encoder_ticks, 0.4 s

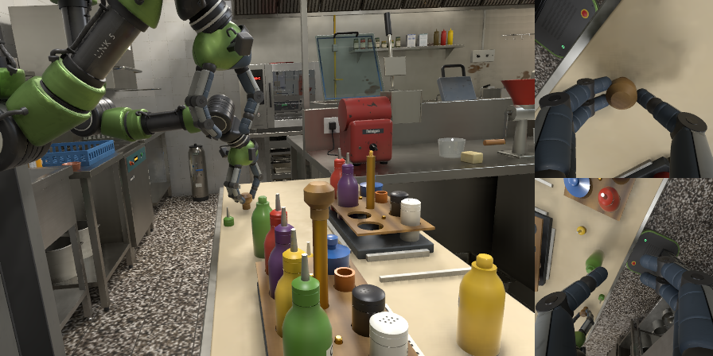R joints 7 -5 140 22 -100 155, 415 -221 1184, 0 0 -100, -88 -47 0, 38, tips 0 -28 145, 12 27 147, -12 26 146. L joints -16 -9 103 -34 -72 -121, 449 176 959, 0 1 -100, 78 63 0, 27, tips 0 21 145, 12 -22 147, -12 -23 146. Torso joints 827. Base. Camera 415 -814 1238, 9 97 -23, 99 -11 -5
2128,1989,3642,2299,914,3817,38,0,-28,145,12,27,147,-12,26,146,1865,1951,3222,1665,1226,668,27,0,21,145,12,-22,147,-12,-23,146,827,0,0,2048

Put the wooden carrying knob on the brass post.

2128,1990,3640,2300,914,3817,38,0,-28,145,12,27,147,-12,27,147,1833,2034,3266,1667,1100,628,12,0,7,140,12,-9,143,-12,-10,142,827,0,0,2048
